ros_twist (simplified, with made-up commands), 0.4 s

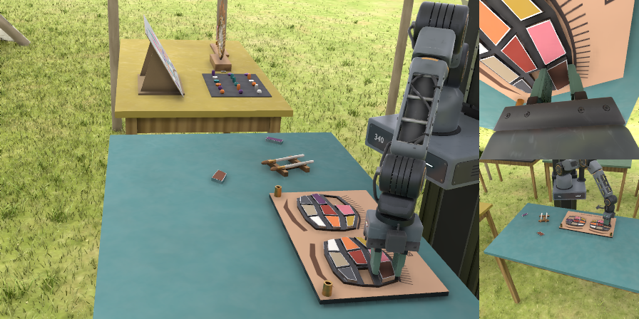R 479 342 835, 0 0 -100, -85 52 0, 30. Base. Camera 1180 1017 1441, -44 -80 -40, -89 46 5

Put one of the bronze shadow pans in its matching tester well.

twist: {linear: {x: 0.000, y: 0.000, z: -0.009}, angular: {x: 0.00, y: 0.00, z: 0.00}}
gripper: {position: 0.040}
cmd_vel: {linear: {x: 0.000, y: 0.000}, angular: {z: 0.000}}
